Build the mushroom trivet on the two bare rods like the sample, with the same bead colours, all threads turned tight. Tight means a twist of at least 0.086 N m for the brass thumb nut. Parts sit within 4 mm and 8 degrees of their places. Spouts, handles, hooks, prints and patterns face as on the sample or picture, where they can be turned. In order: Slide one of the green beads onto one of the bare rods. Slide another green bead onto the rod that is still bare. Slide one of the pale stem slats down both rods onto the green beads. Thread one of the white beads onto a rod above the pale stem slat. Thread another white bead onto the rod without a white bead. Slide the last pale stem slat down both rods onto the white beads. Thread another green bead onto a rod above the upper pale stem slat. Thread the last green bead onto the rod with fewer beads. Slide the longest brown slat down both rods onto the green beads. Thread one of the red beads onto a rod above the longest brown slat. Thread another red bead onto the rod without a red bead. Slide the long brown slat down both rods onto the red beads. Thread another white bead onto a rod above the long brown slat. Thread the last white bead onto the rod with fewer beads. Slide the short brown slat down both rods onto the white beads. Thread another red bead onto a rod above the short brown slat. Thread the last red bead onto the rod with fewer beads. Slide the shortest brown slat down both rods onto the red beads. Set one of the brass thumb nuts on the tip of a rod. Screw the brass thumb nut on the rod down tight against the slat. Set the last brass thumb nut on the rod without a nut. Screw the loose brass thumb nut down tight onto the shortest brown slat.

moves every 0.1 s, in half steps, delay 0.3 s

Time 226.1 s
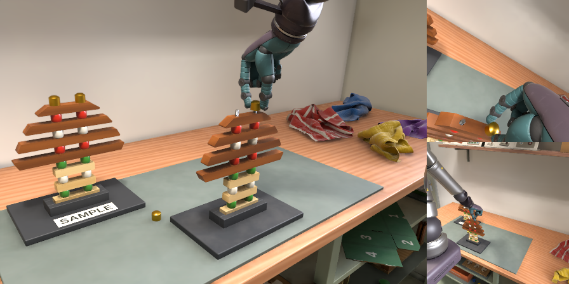C520 R523537409500600500459500591001t506534624i525556625m507545570r490542562l478541556e561417337

Rt508508498i495493498
hold
Rt503499499i497500499
Rt502497499i499503499
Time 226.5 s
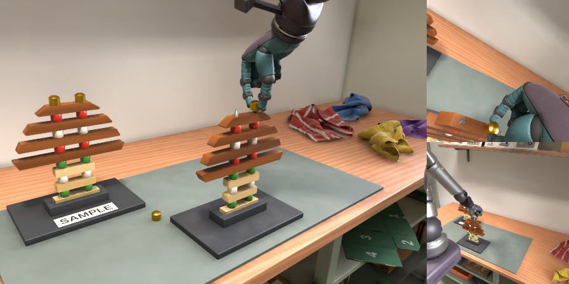C520 R523538409500600500459500591005t513532624i519559625m507545570r490542562l478541556e561417337

Rt501496499i499505499
Rt498497500i502504500
Rt492499500i507501500
Rt488503500i512497500
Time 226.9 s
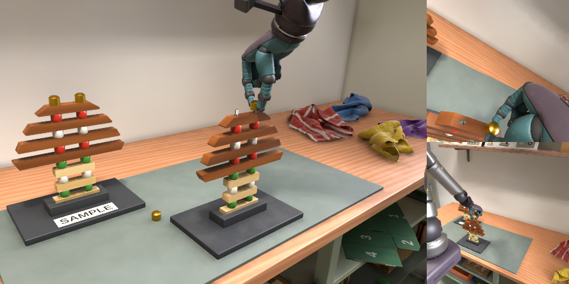C520 R523538409500600500459500591009t516529624i515561625m507545570r490542562l478541556e561417337

Rt487507500i512494500
Rt493508500i507493500
Rt500508500i500492499
Rt506509499i495491498
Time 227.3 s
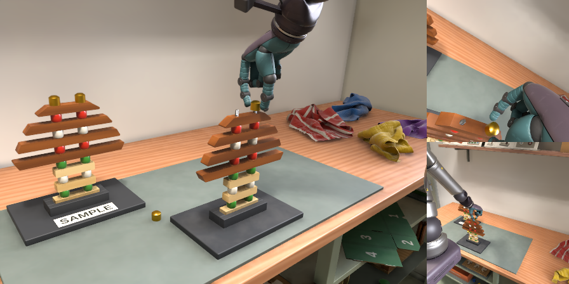C520 R523537409500600500459500591010t507529624i525562625m507545570r490542562l478541556e561417337

Rt507508499i494491498
Rt508505500i496494499
Ri497495498
Rt508504499i496495497
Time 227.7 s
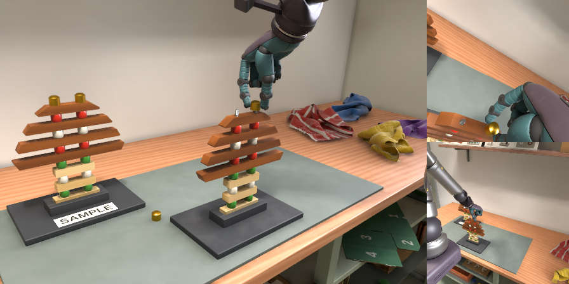C520 R523537409500600500459500591000t504537624i527555625m507545570r490542562l478541556e561417337

Rt509505498i495495497
Rt510505498i495495497
Rt510506498i495494498
Rt510507498i496494498
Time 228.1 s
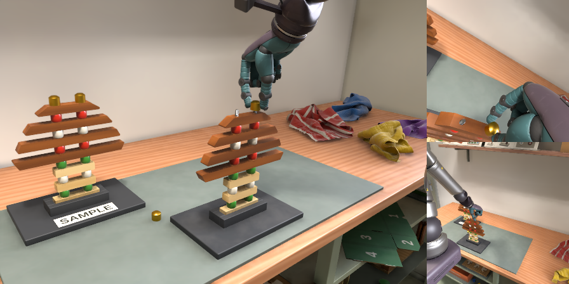C520 R523537409500600500459500591001t506535624i524556625m507545570r490542562l478541556e561416337

Ri497493497
Rt507509497i498492497
Rt503499499i498502499
Rt502496500i499505500
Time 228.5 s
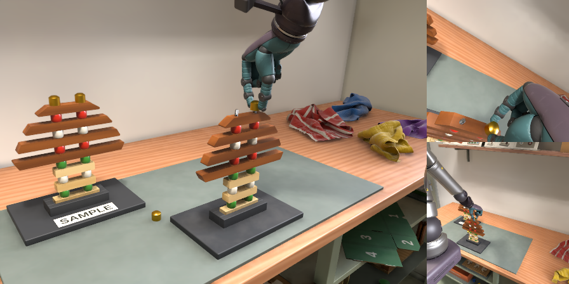C520 R523537409500600500459500591005t513531625i518559626m507545570r490542562l478541556e561417337

Rt499496500
Rt495498500i505503500
Rt489502500i510498500
Rt487505500i513495500
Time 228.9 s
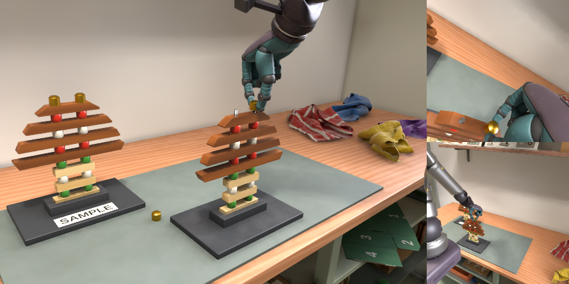C520 R523538409500600500459500591010t517529624i516562625m507545570r490542562l478541556e561417337

Rt490507500i509493500
Rt497507499i503493499
Rt504509499i497491498
Rt507509499i494491498
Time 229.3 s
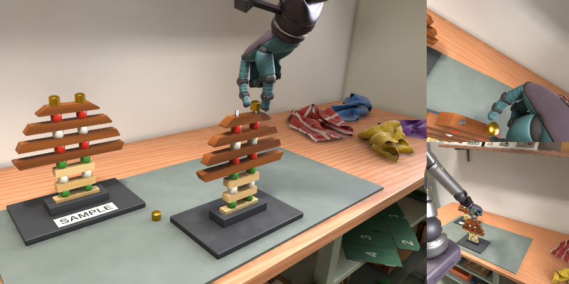C520 R523537409500600500459500591007t505530624i527561625m507545570r490542562l478541556e561417337

Rt507505500i495494499
Rt508504499
Ri496495497
Rt509505499i496495497
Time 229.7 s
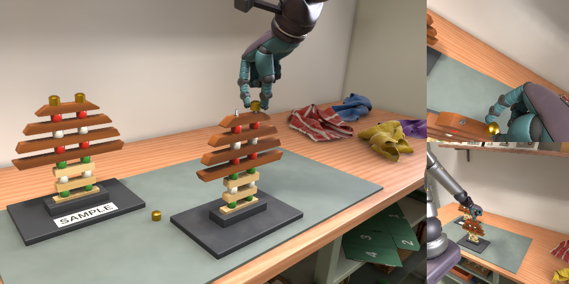C520 R523537409500600500459500591000t504536624i527555625m507545570r490542562l478541556e561417337

Rt509506498i495495497
Rt509506498i495494498
Rt509507497i495494497
Rt508508497i496493497
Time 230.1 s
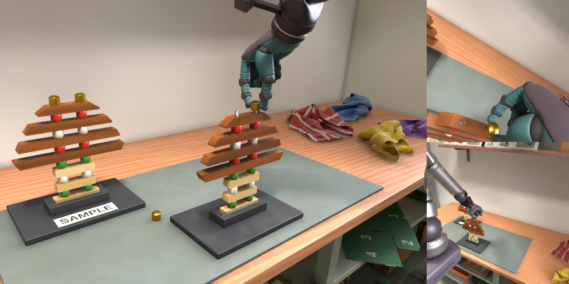C520 R523538409500600500459500591002t508533624i524557625m507545570r490542562l478541556e561417337

hold
Rt502500500i498501500
Rt501497500i499504500
Rt501496500i499505500
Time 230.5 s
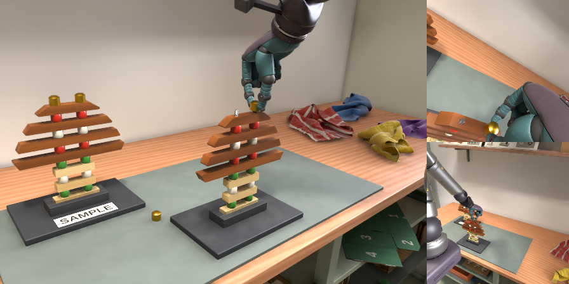C520 R523538409500600500459500591006t515531624i517559625m507545570r490542562l478541556e561417337

Rt497497500i503503500
Rt491500500i508500500
Rt487504500i512496500
Rt488507500i512494500
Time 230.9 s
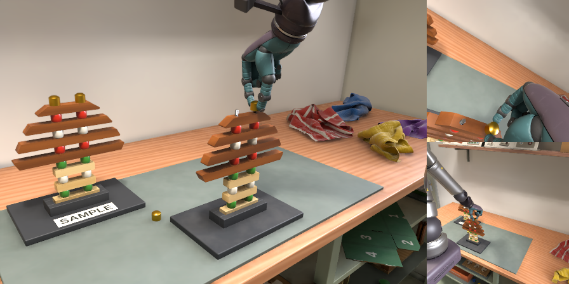C520 R523537409500600500459500591011t516528624i515563625m507545570r490542562l478541556e561417337

Rt495508500i506493500
Rt502509499i499492499
Rt507509499i495491498
Rt508506499i495493498
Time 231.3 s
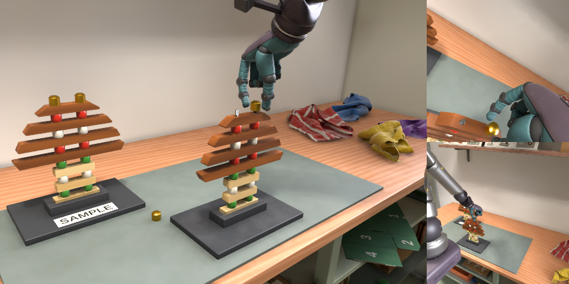C520 R523537409500600500459500591005t502532624i529559625m507545570r490542562l478541556e561417337

hold
R502500500t507504499i496495498
Rt508504499i495495498
Rt509504498i495495497
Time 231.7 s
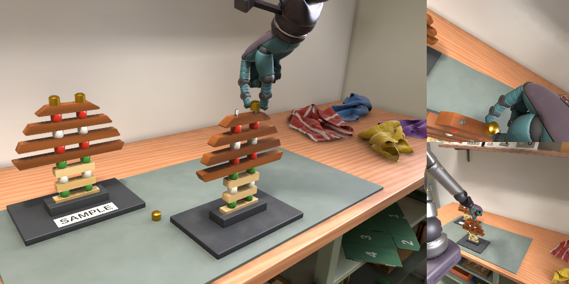C520 R523538409500600500459500591000t505536624i527555625m507545570r490542562l478541556e561417337

Rt510505498i495495497
Rt510507498i495495497
Rt509508498i495494498
Rt508509498
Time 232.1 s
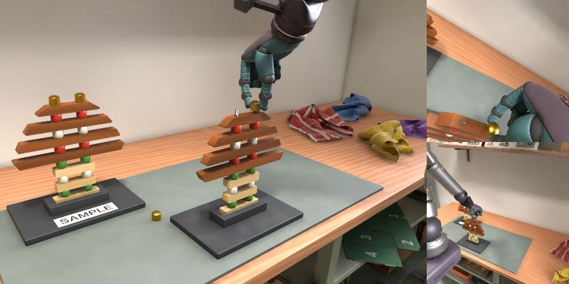C520 R523538409500600500459500591003t508533624i523557625m507545570r490542562l478541556e561417337

Rt504500500i497500500
Rt503498500i499502500
Rt502495499i499504499
Rt500497499i501504499
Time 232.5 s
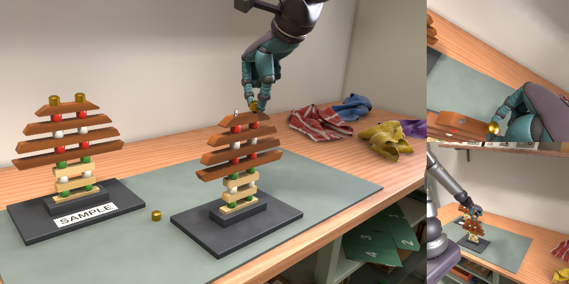C520 R523538410500600500459500591006t514531624i516560626m507545570r490542562l478541556e561417337

Rt494499500i506502500
Rt488503500i511498500
Rt487506500i513494500
Rt491507500i508493500
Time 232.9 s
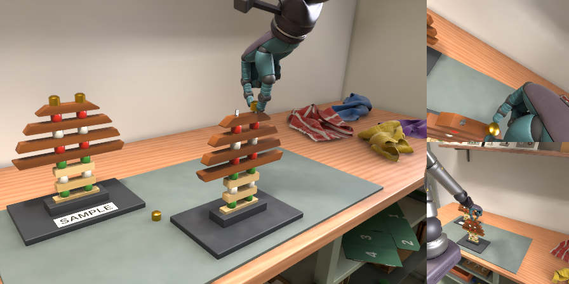C520 R523538409500600500459500591012t516527624i516563625m507545570r490542562l478541556e561417337

Rt499508500i501492499
Rt505509499i496491498
Rt508509499i495491498
Rt508505500i496494499
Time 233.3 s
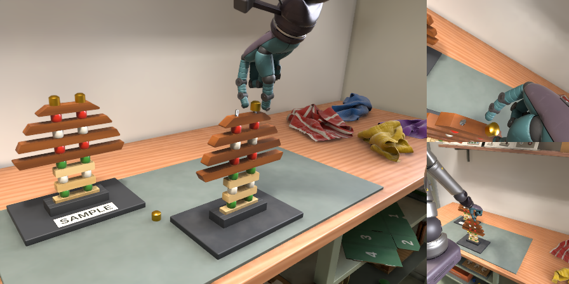C520 R523538409500600500459500591003t502533624i530558625m507545570r490542562l478541556e561417337

Rt508504500i496495498
Rt508504499i495495497
Rt509505498i495495497
Rt510505498i495495497
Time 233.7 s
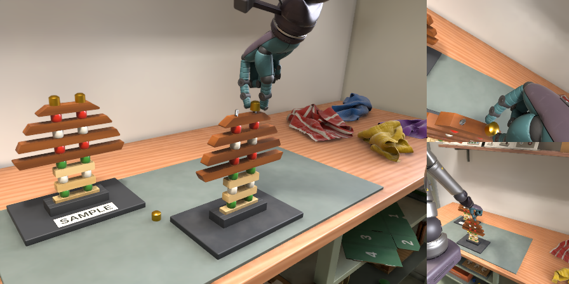C520 R523538410500600500459500591000t505536624i527555625m507545570r490542562l478541556e561417337

Rt510506498i495494498
Rt509507498i495494498
Rt508508497i496493497
Ri498492497
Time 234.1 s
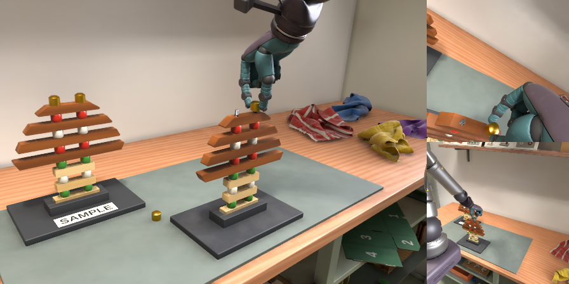C520 R523538410500600500459500591004t509532624i522558625m507545570r490542562l478541556e561417337

Rt502499500i498502500
Rt501496500i499505500
Rt500496500i500505500
Rt496498500i504503500
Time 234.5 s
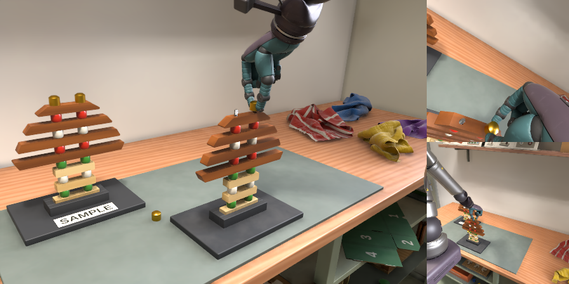C520 R523538409500600500459500591006t516531624i516559625m507545570r490542562l478541556e561417337

Rt490501500i509500500
Rt486505500i512495500
Rt489507500i511494500
Rt496508499i504493499
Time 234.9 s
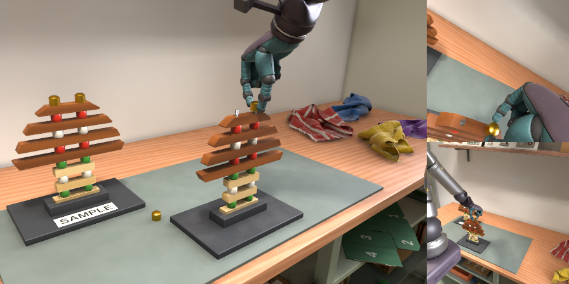C520 R523538409500600500459500591012t514527624i518564625m507545570r490542562l478541556e561417337

Rt504509499i498492498
Rt507509499i494490498
Rt508505500i495493499
Ri496495499
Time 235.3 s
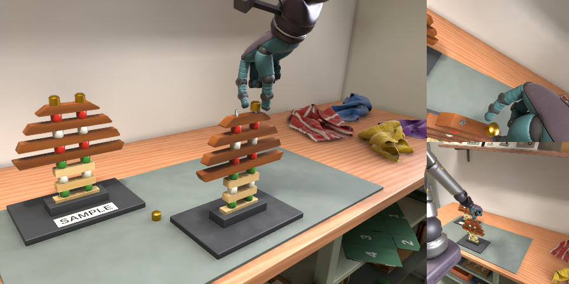C520 R523538409500600500459500591001t502534624i529557625m507545570r490542562l478541556e561417337

Rt508504499i496495498
R504500499t508505498i496495497
Rt509505498i495495497
Rt509506498i495495497
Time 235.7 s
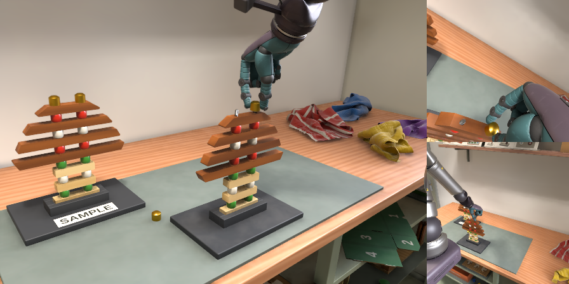C520 R523538409500600500459500591000t505535624i526555626m507545570r490542562l478541556e561417337

Rt510507498i495494497
Rt509508498i496494498
Rt508509498
Rt504500500i498501500
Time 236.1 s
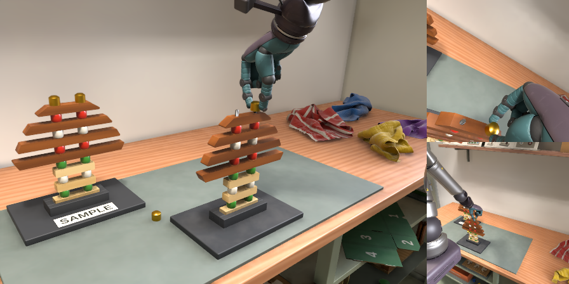C520 R523538409500600500459500591004t510532624i520558625m507545570r490542562l478541556e561417337

Rt503497500i499503500
Rt502496499i499504499
Rt498497499i502503499
Rt492499500i507501500
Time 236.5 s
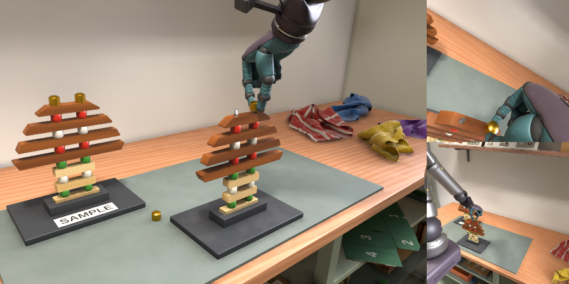C520 R523538409500600500459500591007t515531625i516561626m507545570r490542562l478541556e561417337

Rt487503500i512497500
Rt487507500i512494500
Rt493508500i507493500
Rt500508499i500493499
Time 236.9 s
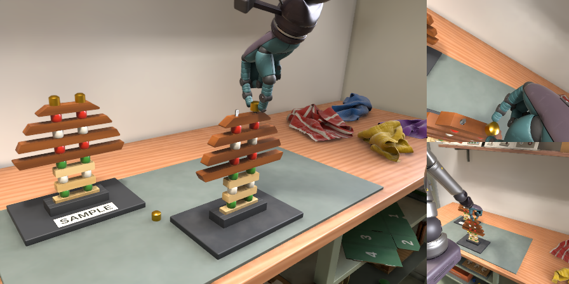C520 R523538409500600500459500591012t512527624i520563625m507545570r490542562l478541556e561417337

Rt506509499i495491498
Rt507508499i494491498
Rt508504500i496494499
Ri496495498
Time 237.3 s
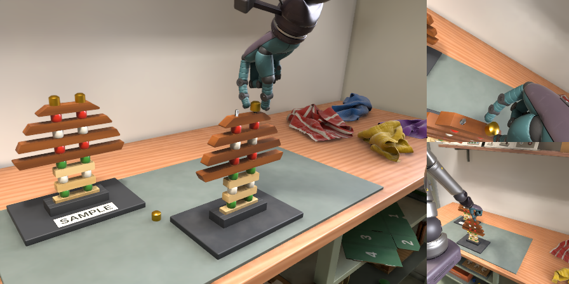C520 R523538409500600500459500591000t503536624i528555625m507545570r490542562l478541556e561417337

Rt509504499i496495497
Rt509505498i495495497
Rt510505498i495495497
Rt510506498i495494497
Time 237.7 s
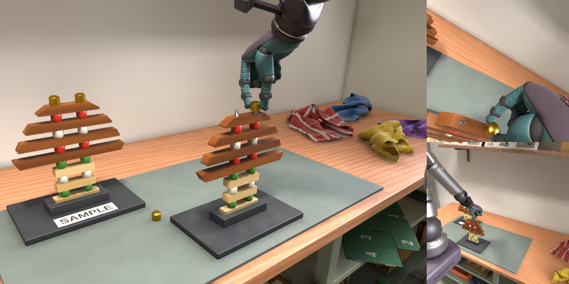C520 R523538409500600500459500591000t505535624i525556626m507545570r490542562l478541556e561417337

Rt509507498i496494497
Rt508507498i497493498
hold
Rt502497500i498503500
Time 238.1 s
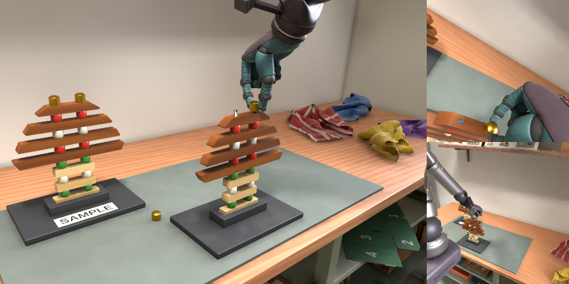C520 R523538409500600500459500591004t512533624i519558625m507545570r490542562l478541556e561417337

Rt501494500i499506500
Rt499495500i500506500
Rt495497500i505503500
Rt489502500i510498500
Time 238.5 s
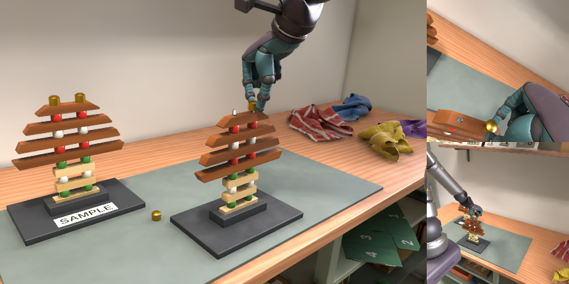C520 R523538409500600500459500591006t516531624i516559625m507545570r490542562l478541556e561417337

Rt487506500i513494500
Rt490507500i509493500
Rt497508499i502493499
Rt504508499i497492498
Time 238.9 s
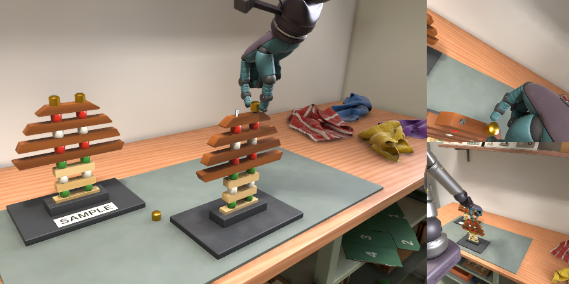C520 R523538409500600500459500591010t509528624i523563625m507545570r490542562l478541556e561417337

Rt507509499i494491498
Rt508505500i496494499
hold
Rt508504499i496495497
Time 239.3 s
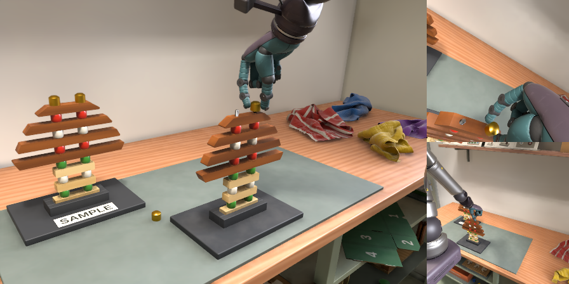C520 R523538409500600500459500591000t504536624i528555624m507545570r490542562l478541556e561417337

Rt508504499i495495497
Rt509505498i494495497
Rt510506498i495494497
Rt510507497i496494497
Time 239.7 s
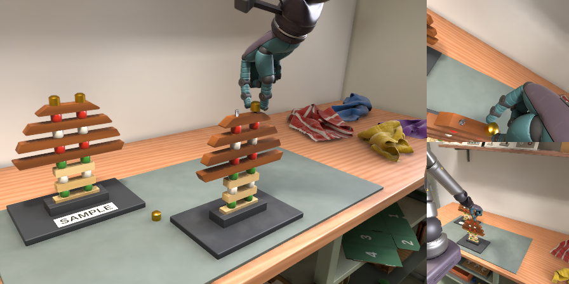C520 R523538409500600500459500591000t506535624i525556625m507545570r490542562l478541556e561417337

Rt509508497i497493497
Ri498492498
Rt503500500i498501500
Rt501497500i498504500
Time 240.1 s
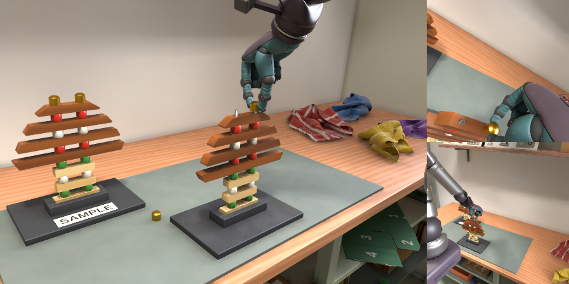C520 R523538409500600500459500591005t513531624i519559625m507545570r490542562l478541556e561417337

Rt501496500i499505500
Rt497497500i503503500
Rt491500500i508500500
Rt487504500i512496500
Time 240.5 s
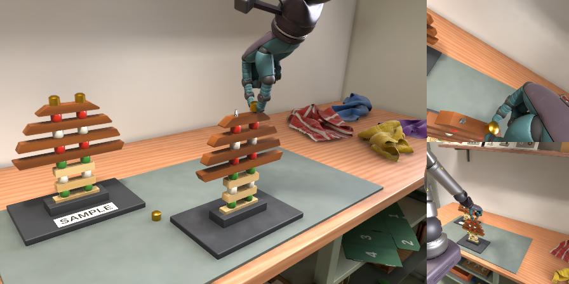C520 R523538409500600500459500591009t516529624i516562625m507545570r490542562l478541556e561417337

Rt488507500i511494500
Rt494507500i505493500
Rt502508499i499492498
Rt507509499i495491498
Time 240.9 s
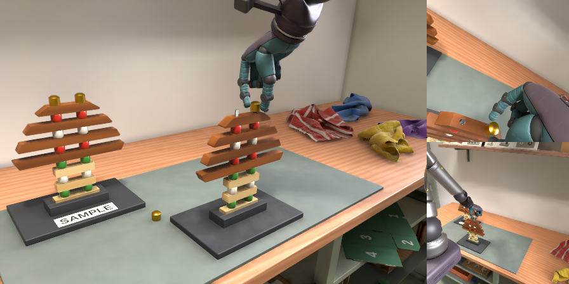C520 R523538409500600500459500591009t506529624i526562625m507545570r490542562l478541556e561417337

Rt508506499i495493498
hold
Rt507504500i496495498
Rt508504499i496495497
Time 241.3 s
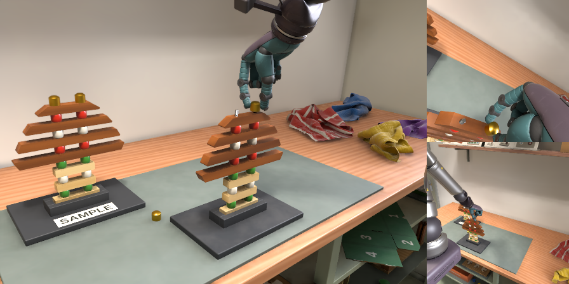C520 R523538409500600500459500591000t504537624i527555625m507545570r490542562l478541556e561417337

Rt509505498i495495497
Rt509505498i495495497
Rt509506498i495494498
Rt509507498i496493498
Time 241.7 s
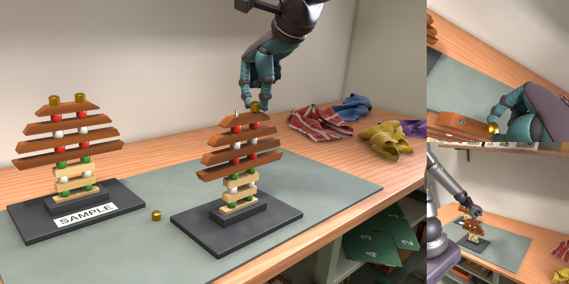C520 R523538409500600500459500591001t507534624i524557625m507545570r490542562l478541556e561417337

Rt508508498i497493498
Rt505500500i498500500
Rt503498500i499503500
R502500500t502496499i499505499
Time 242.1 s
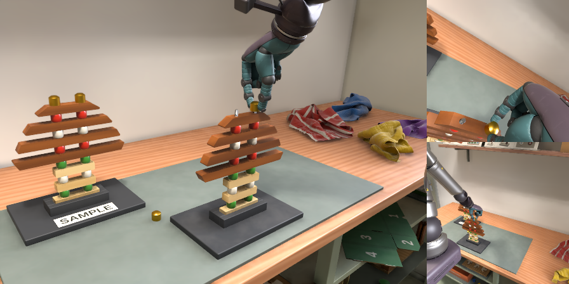C520 R523538409500600500459500591006t513531624i518559626m507545570r490542562l478541556e561417337

Rt499497499i501504499
Rt493499500i506501500
Rt488502500i511497500
Rt486506500i512494500
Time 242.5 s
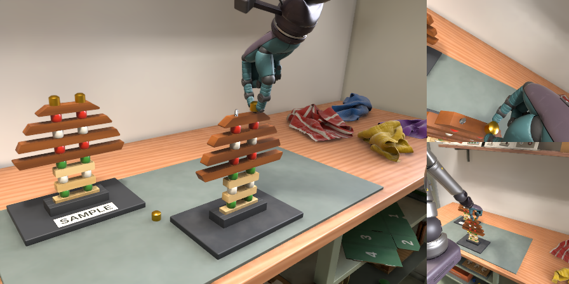C520 R523538409500600500459500591010t517528624i516563625m507545570r490542562l478541556e561417337

Rt492507500i508493500
Rt499508500i501493499
Rt505509499i496491498
Rt507509499i494491498
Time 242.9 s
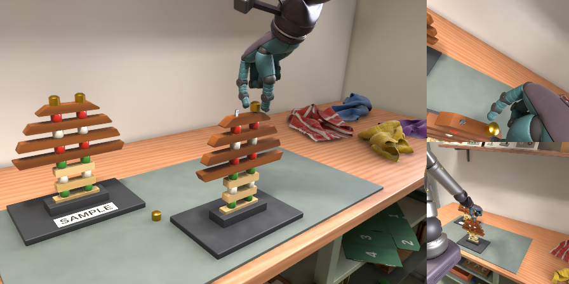C520 R523538409500600500459500591006t503531624i528560625m507545570r490542562l478541556e561417337

Rt508505500i496494499
Ri496495498
Rt508504499i496495497
Rt509505498i496495497
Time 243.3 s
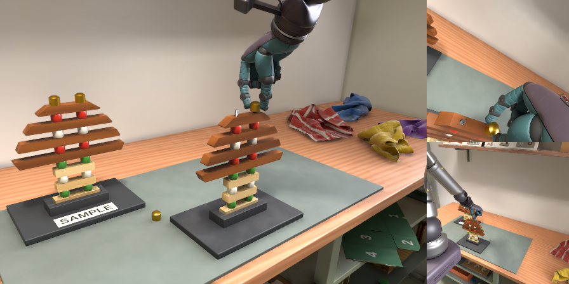C520 R523538409500600500459500591000t504536624i526555625m507545570r490542562l478541556e561417337

Rt509505498i495495497
Rt510506498i495495498
Rt510506498i495494498
Ri496493498
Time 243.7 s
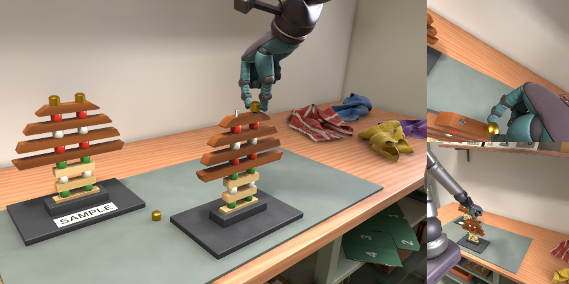C520 R523538409500600500459500591001t507534624i524557625m507545570r490542562l478541556e561417337

Rt507507498
Rt502498500i498502500
Rt501495500i499506500
Rt500495500i500506500
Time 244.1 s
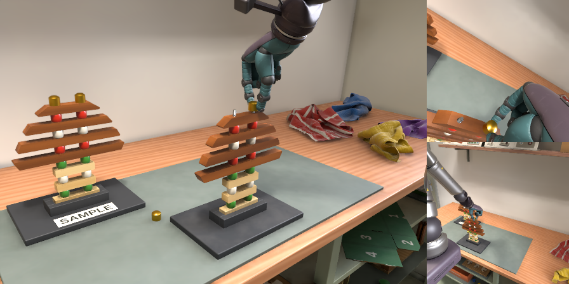C520 R523538409500600500459500591004t515532624i517558625m507545570r490542562l478541556e561417337

Rt496497500i504504500
Rt490501500i509499500
Rt487505500i513495500
Rt489506500i511494500
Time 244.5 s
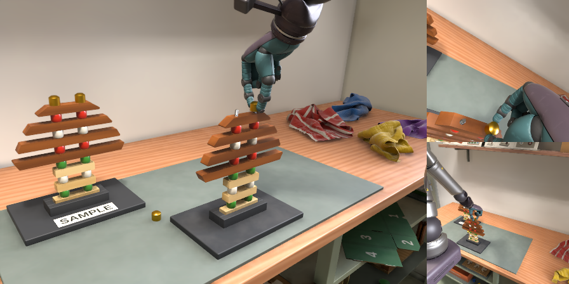C520 R523538409500600500459500591011t516528624i516563625m507545570r490542562l478541556e561417337

Rt496507499i504493499
Rt503508499i498492498
Rt507509499i494490498
Rt508506500i495493499
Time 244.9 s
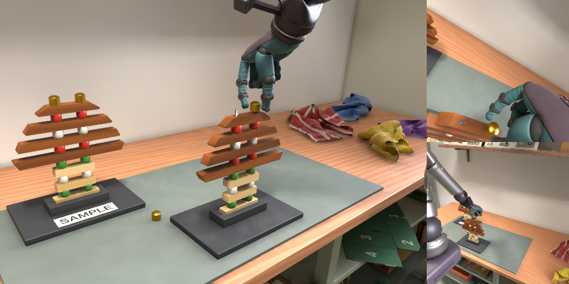C520 R523538409500600500459500591005t502532624i530559625m507545570r490542562l478541556e561417337

Ri496495498
Rt508504499i496495497
Rt508505498i495495497
Rt509505498i495495497
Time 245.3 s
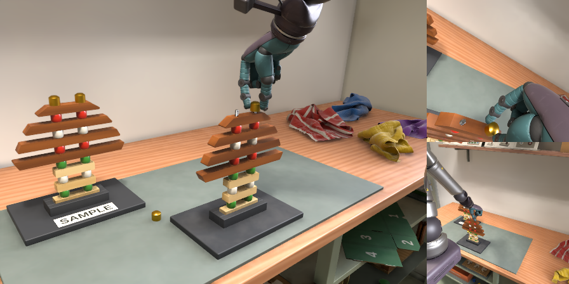C520 R523538409500600500459500591000t505536624i526555626m507545570r490542562l478541556e561417337

Rt509506498i495494497
Rt509507498i496494498
Rt508508498i496493498
Rt507509497
